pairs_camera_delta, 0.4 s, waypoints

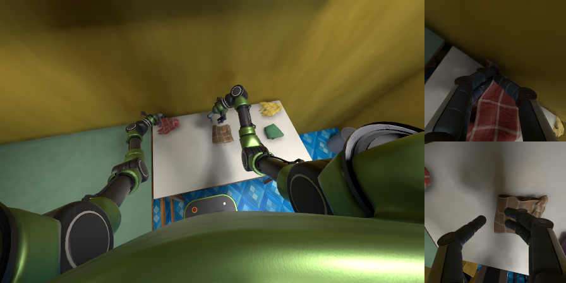R 20 -132 899, -24 48 84, 95 -6 30, 31, tips 0 -25 145, 12 24 146, -12 24 146. L -360 -166 1006, 18 -27 95, 65 -69 -32, 0, tips 0 5 147, 12 -5 148, -12 -6 147. Base. Head -11 63. Camera 853, 0 -45 -89

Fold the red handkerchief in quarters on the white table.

R: position x=-20 y=+20 z=-26 rotation rx=+10.8 ry=-1.0 rz=-5.2 grip=+5 thumb thumb_x=+0 thumb_y=-2 thumb_z=+0 index index_x=+0 index_y=+2 index_z=+0 middle middle_x=+0 middle_y=+2 middle_z=+0 | L: position x=+12 y=-4 z=-57 rotation rx=-1.8 ry=-3.9 rz=-0.2 thumb thumb_x=+0 thumb_y=-13 thumb_z=-6 index index_x=+0 index_y=+13 index_z=-6 middle middle_x=+0 middle_y=+9 middle_z=-4 | base forward=+0 left=+0 turn_left=+0.0 | head pan=-0.1 tilt=+0.0
